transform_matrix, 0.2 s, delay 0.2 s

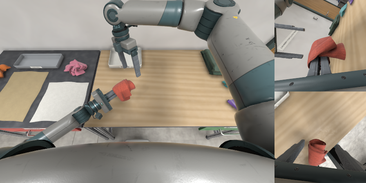R 518 34 1053, -21 -19 -96, -73 -62 28, 108. L 464 80 966, 63 -77 0, -41 -34 -85, 4. Base. Head 0 60. Camera 121 2 1510, 50 0 -87, 0 -100 0
right matrix: 0.649 -0.730 -0.214 0.518 -0.761 -0.621 -0.186 0.034 0.003 0.284 -0.959 1.053; gripper: 0.108
left matrix: -0.658 -0.408 0.633 0.464 -0.536 -0.336 -0.774 0.080 0.528 -0.849 0.002 0.966; gripper: 0.004
base: 0.000 0.000 0.000
head: 0.001 1.045

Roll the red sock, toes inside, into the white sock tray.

right matrix: 0.640 -0.656 -0.399 0.515 -0.768 -0.546 -0.335 0.056 0.002 0.521 -0.853 1.026; gripper: 0.114
left matrix: -0.658 -0.410 0.632 0.465 -0.535 -0.337 -0.775 0.080 0.531 -0.848 0.003 0.967; gripper: 0.000
